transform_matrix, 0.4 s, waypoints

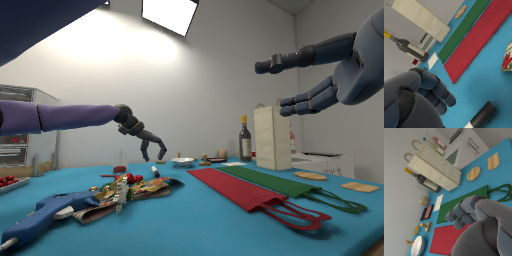R 503 -19 223, 47 88 -7, 79 -45 -40, 83, tips 17 -11 104, 26 92 107, 7 92 107. L 696 372 73, 22 6 -97, -69 71 -12, 32, tips 16 -16 106, 26 -64 107, 7 -64 107. Camera 271 34 146, 92 37 8, 38 -93 0
right matrix: 0.386 0.794 0.469 0.503 -0.134 -0.455 0.881 -0.019 0.913 -0.403 -0.069 0.223; gripper: 0.083; thumb: 0.017 -0.011 0.104; index: 0.026 0.092 0.107; middle: 0.007 0.092 0.107
left matrix: -0.688 -0.691 0.224 0.696 -0.698 0.714 0.060 0.372 -0.201 -0.115 -0.973 0.073; gripper: 0.032; thumb: 0.016 -0.016 0.106; index: 0.026 -0.064 0.107; middle: 0.007 -0.064 0.107

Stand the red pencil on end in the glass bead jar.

right matrix: 0.385 0.795 0.469 0.503 -0.135 -0.454 0.881 -0.019 0.913 -0.402 -0.068 0.223
left matrix: -0.712 -0.702 -0.005 0.727 -0.702 0.712 0.011 0.390 -0.004 0.011 -1.000 0.030; thumb: 0.016 -0.017 0.106
